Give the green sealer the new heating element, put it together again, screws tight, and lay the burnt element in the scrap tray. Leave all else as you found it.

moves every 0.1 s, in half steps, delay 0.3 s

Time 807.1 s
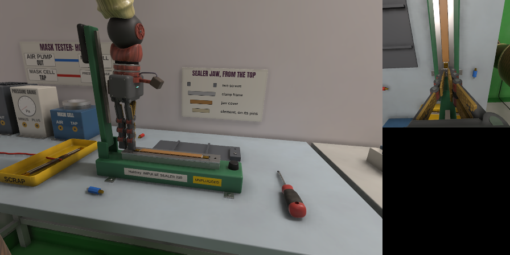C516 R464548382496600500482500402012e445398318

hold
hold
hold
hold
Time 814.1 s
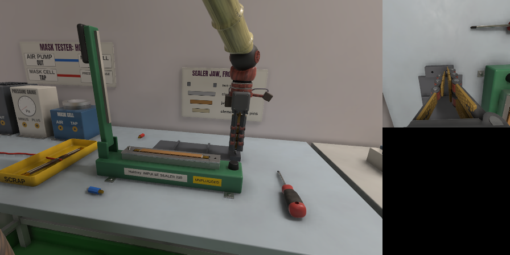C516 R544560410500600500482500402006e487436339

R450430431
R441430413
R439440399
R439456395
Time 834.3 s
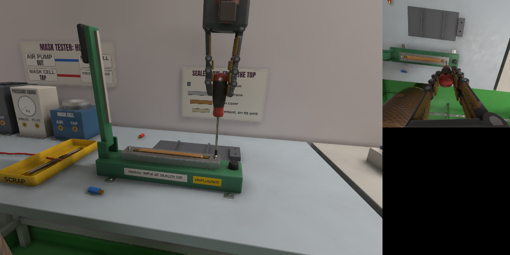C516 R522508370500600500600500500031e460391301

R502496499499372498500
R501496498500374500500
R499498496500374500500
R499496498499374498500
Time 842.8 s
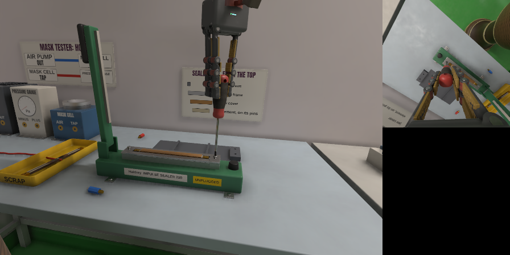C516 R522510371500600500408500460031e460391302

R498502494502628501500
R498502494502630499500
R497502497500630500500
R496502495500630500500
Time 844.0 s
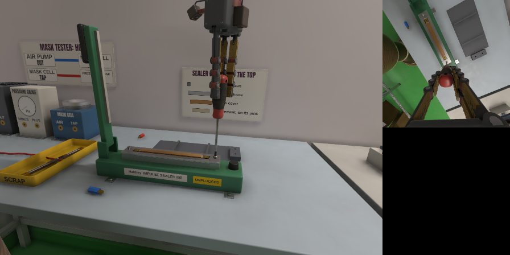C516 R522510370500600500565500576031e460391301

R497502497499580498500
hold
R499502496
hold
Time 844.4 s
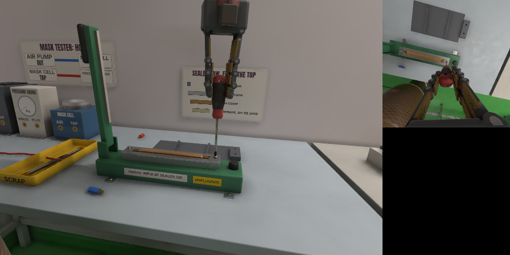C516 R521510370500600500600500501031e460391301

hold
R499492496
R499486496501494498500
R498484494501452498500
R498488494499404498500
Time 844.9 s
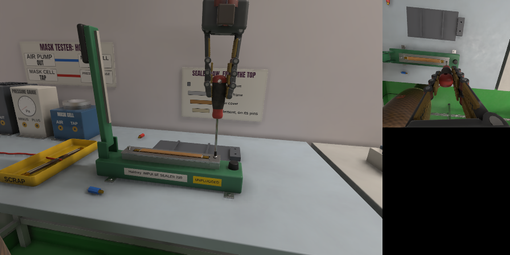C516 R522510370499600500600501495031e460391302

R498494494499378498500
R499496498499374498500
R499498498499374498500
R501496498499374498500
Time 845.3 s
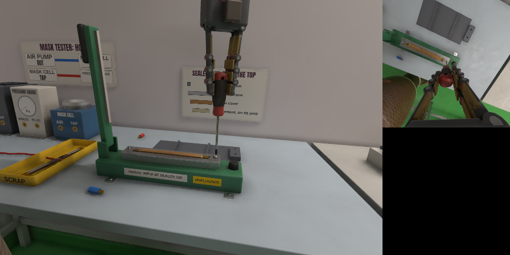C516 R522508370500600500593500538031e459390300

R501496498499372498500
R499496498500372500500
R500496500499374498500
R500496500499374498500
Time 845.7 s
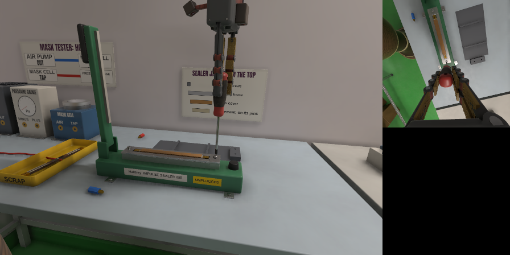C516 R522508370500600500529500596031e459390301

R498496501499372498500
R498496501499372498500
R498496501499374498500
R498496501499374498500
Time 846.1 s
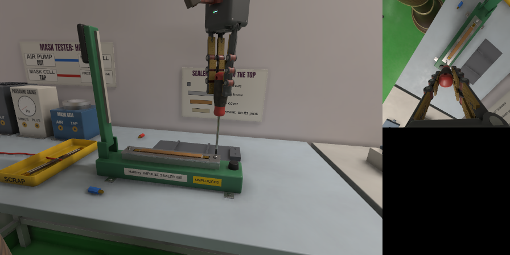C516 R523508370500600500443500582031e460390301

R496498499499372498500
R496496499499372498500
R496496499499374498500
R496496499500374500500
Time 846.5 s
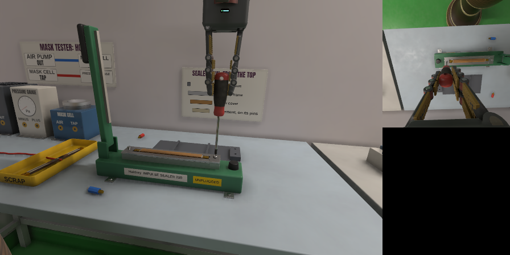C516 R523508371500600500400500507031e460391301

R495496497500372500500
R495496497499372498500
R495496497501372498500
R494498495499382498500
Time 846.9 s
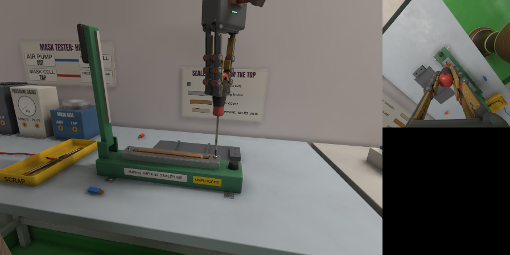C516 R522509371500600500432500426031e460391302

R496504495500424500500
R497510497500476500500
R499508498500544500500
R499504498500596500500
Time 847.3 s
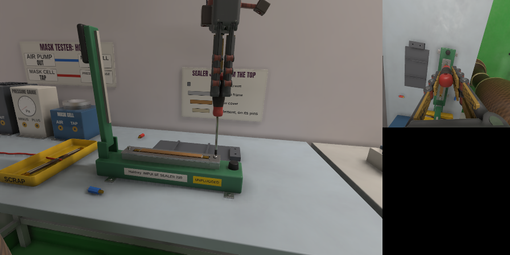C516 R522509371501600500510500401031e459390301

R499502498501622502500
R501502498501628502500
R501502498501628502500
R499502498501628502500
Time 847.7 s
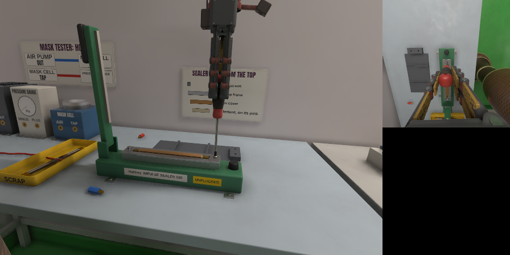C516 R522510371500600500473501404031e460391302

R499502496500628500500
R499502496501630502500
R500502494502630501500
R498502494502630501500
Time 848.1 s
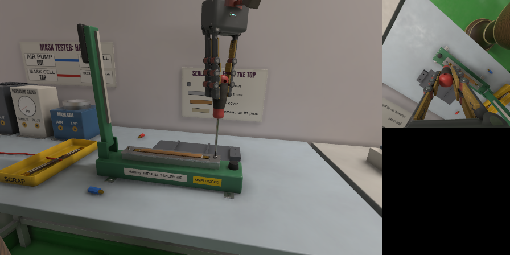C516 R522510371500600500408500460031e460391302

R499502496500628500500
R499502496500628500500
R499502496502630499500
R498502494502630499500
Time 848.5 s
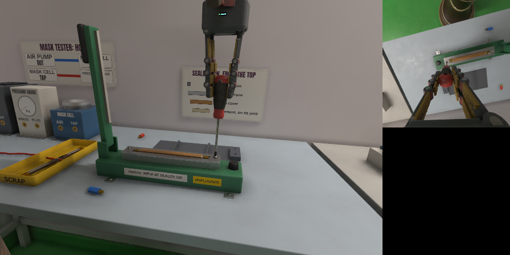C516 R523510370500600500412500547031e461391302

R496502495502630499500
R496502495502628499500
R497502497502628499500
R497502497502630499500
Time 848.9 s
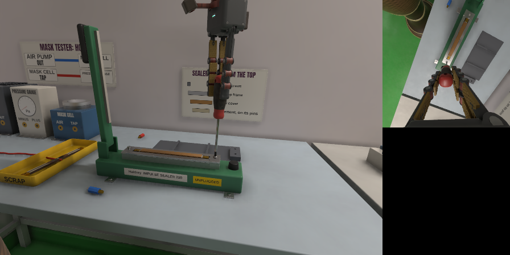C516 R522510370500600500482500598031e461391302

R497502497500630500500
R495502497500628500500
R495502497500628500500
R495500497499622498500
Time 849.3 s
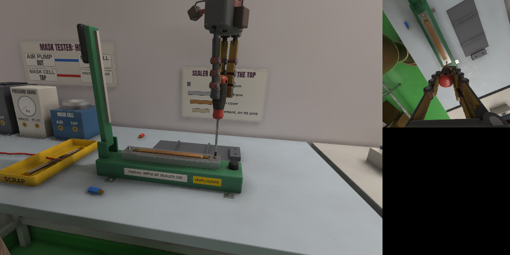C516 R522510370499600500566500575031e460391302

R497492497499580498500
R499486496499526498500
R501484496499458498500
R499488496499404498500
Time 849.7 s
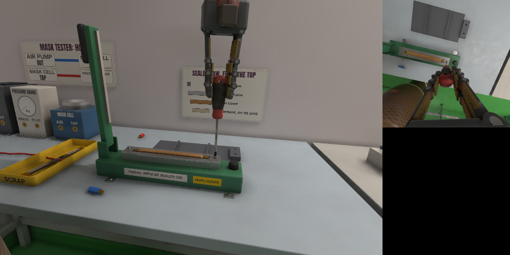C516 R521510370500600500600500501031e460391301

R499494496499378498500
R499496498499374498500
R499496498500374500500
R499496498500374500500
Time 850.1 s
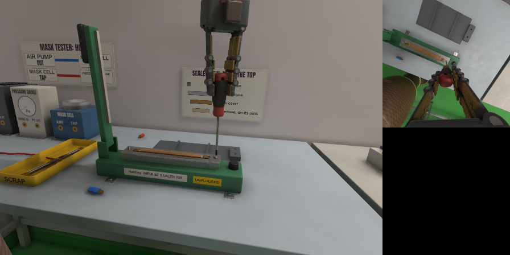C516 R522509370500600500593500538031e459390301

R501496498500372500500
R501496498499372498500
R500496500499374498500
R498496501499374498500
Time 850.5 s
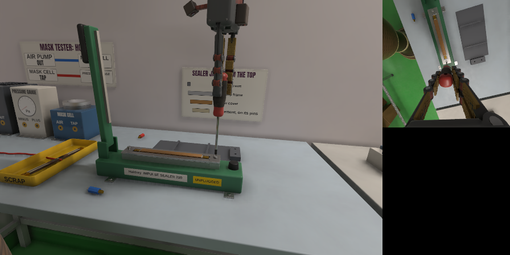C516 R522509370500600500529500596031e460390301

R498496501499372498500
R498496501499372498500
R498496501500374500500
R498496499500374500500
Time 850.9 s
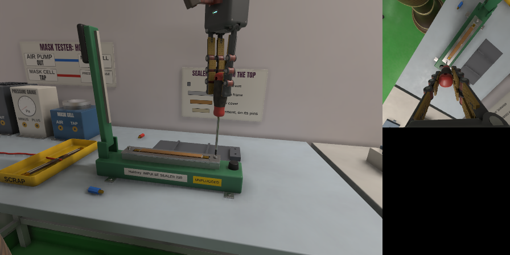C516 R522509370500600500443500582031e460391301

R498498499499372498500
R496498499501372498500
R494496500499372498500
R496496499499374498500
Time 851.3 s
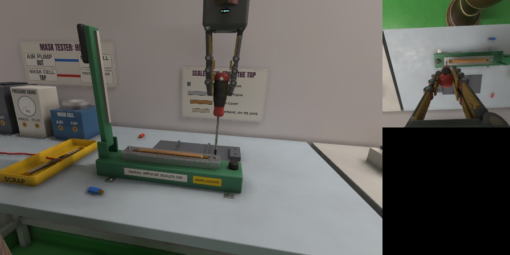C516 R523509371500600500400500507031e460391302

R495496497499374498500
R495496497500374500500
R495496497500372500500
R497496497499380498500
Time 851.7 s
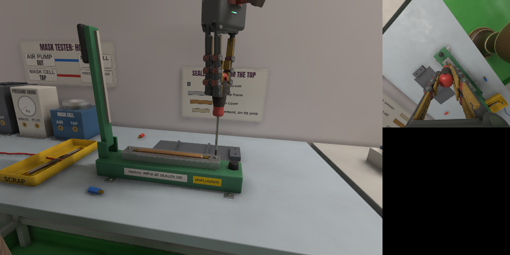C516 R522509371501600500432500426031e460391302

R497496497501422498500
R497496497500468500500
hold
R499496496500500500500
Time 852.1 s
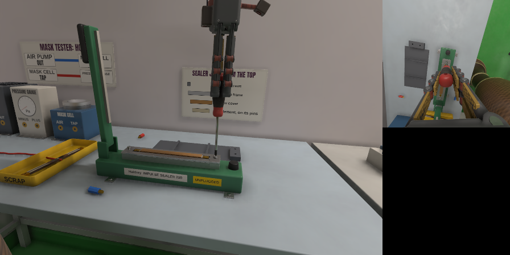C516 R522509371501600500511500401031e460391301

hold
hold
R498502499
R498510499500508500500
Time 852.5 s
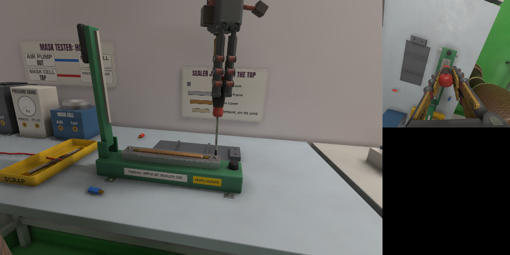C516 R522509371500600500517500401031e460391301

R498510501500550500500
R499504498500596500500
R499502498501622502500
R501502498501626502500
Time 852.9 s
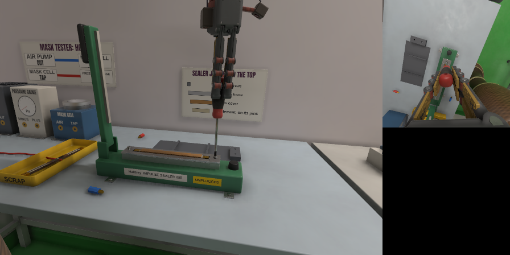C516 R522510371500600500512500401031e460391302

R501502498501628502500
R499502498501628502500
R499502496500628500500
R499502496500628500500
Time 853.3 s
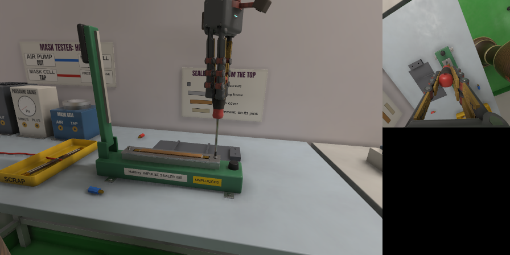C516 R522510371500600500435500424031e460391302

R500502494502628501500
R500502494502628501500
R498502494502628499500
R497502497500628500500
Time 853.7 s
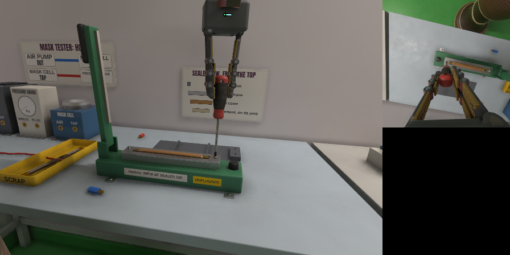C516 R522510371500600499400500504031e461391302

R496502495500628500500
R496502495502628499500
R496502495502630499500
R496502495502630499500
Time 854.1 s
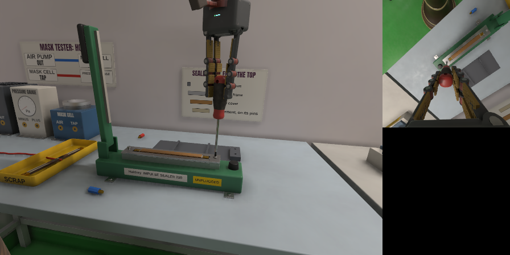C516 R522510370500600499441500580031e461391302

R497502497502628499500
R497502497502628499500
R497502497500628500500
R495502497500628500500
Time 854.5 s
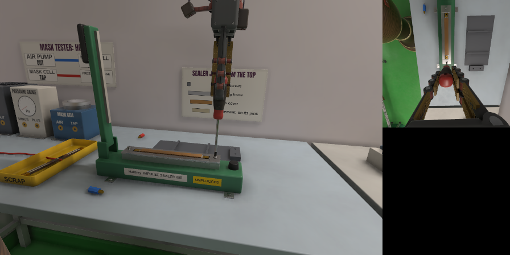C516 R522510370500600500526500596031e460391302

R495502497500628500500
R495500497500620500500
R497492497500578500500
R497486497499524498500
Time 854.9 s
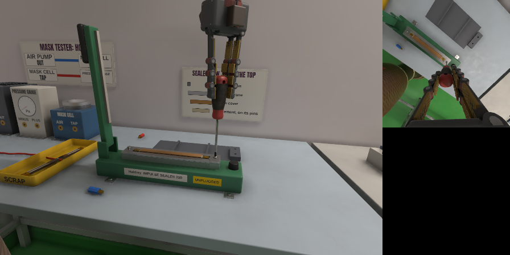C516 R522510370499600500592501540031e460391302

R499484496499458498500
R499488496499406498500
R499494496499378498500
R501496498499374498500
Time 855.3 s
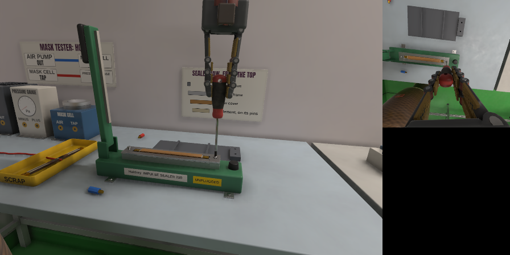C516 R522509370500600500600500500031e460390301

R501496498500374500500
R501496498500374500500
R501496498500374500500
R499496498499372498500
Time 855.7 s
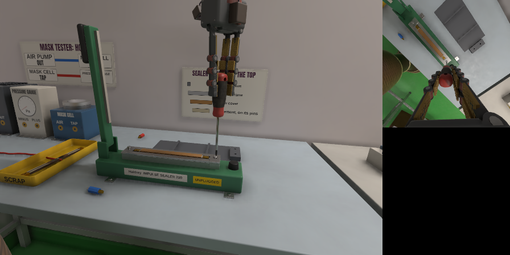C516 R522509370501600500567500574031e459390301

R500496500499372498500
R498496501499372498500
R498496501500374500500
R498496501500374500500
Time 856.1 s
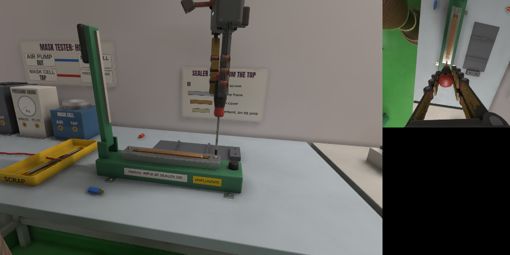C516 R522509370500600500484500599031e460390301

R498498501499374498500
R498498501501372498500
R496496499501372498500
R496494499499372498500
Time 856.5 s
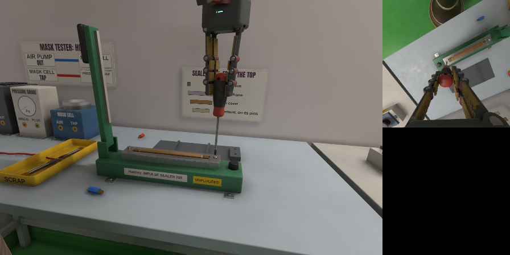C516 R523509371500600500413500550031e460391302

R495496497499374498500
R496498499499374498500
R495498497500374500500
R495496497499372498500
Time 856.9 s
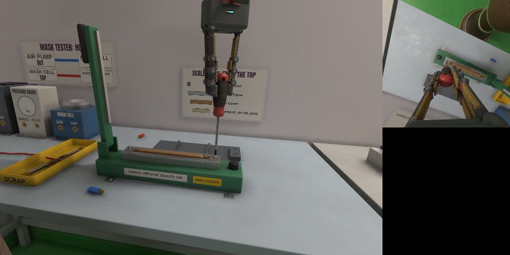C516 R522509371501600500407501463031e460391301

R495496497499372498500
R495496497499380498500
R497504497500422500500
R497510497500478500500
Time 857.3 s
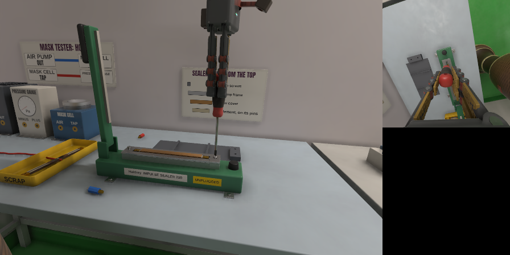C516 R522509371500600500471500404031e460391302

R499508498500544500500
R499504498500596500500
R501502498501622502500
R501502498501628502500
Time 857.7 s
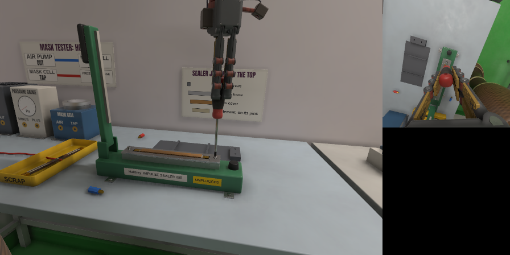C516 R522510371500600500511500401031e460391302

R501502498501628502500
R499502496500630500500
R499502496500630500500
R499502496502630501500
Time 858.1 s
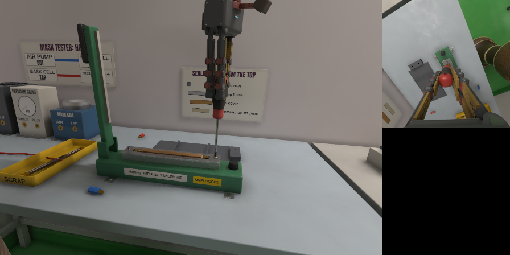C516 R522510371500600500435500424031e460391302

R500502494502628501500
R498502494502628501500
R498502494502630501500
R499502496500630500500
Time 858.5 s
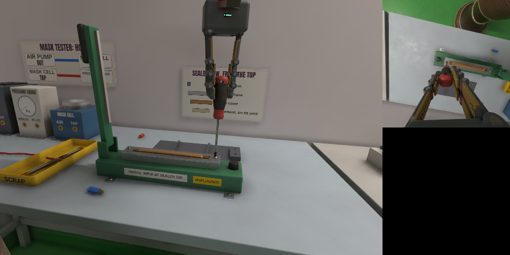C516 R522510371500600500400500504031e461391302

R497502497500630500500
R496502495502628499500
R496502495502628499500
R496502495502630499500
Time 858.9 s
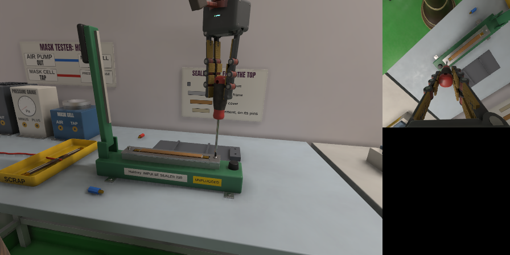C516 R523510370500600499441500581031e461391302

R497502497502630499500
R497502497502630499500
R497502497502628499500
R495502497502628499500
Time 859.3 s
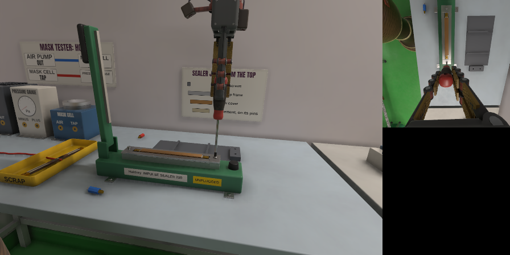C516 R522510370500600500526500596031e461391302

R496502499500630500500
R498502499500622500500
R498502499500580500500
hold
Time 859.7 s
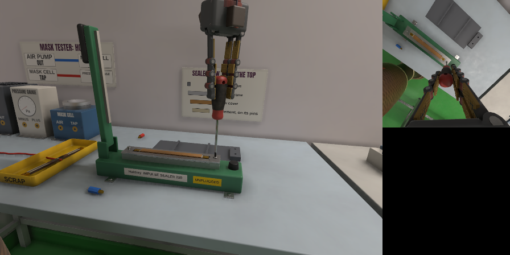C516 R521510370500600500592500540031e460391302

hold
R499502496499502498500
hold
R499502496
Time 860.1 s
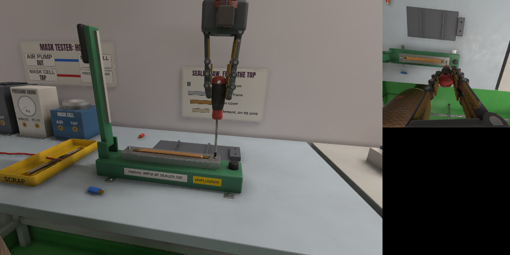C516 R521510370500600500600500495031e460391302

R499500496
R499492496
R499486496499492498500
R499484496499450498500
R499488496499404498500
R499494496499380498500
R501496498499374498500
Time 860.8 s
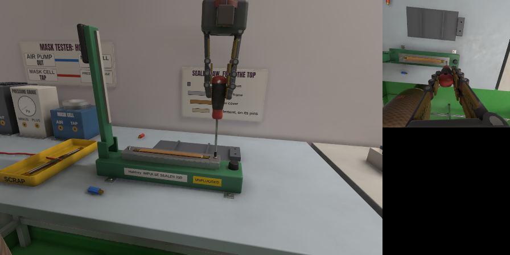C516 R521510370500600500600500496031e460391301

R501496498500374500500
R501496498500374500500
R501496498500374500500
R499496498499372498500
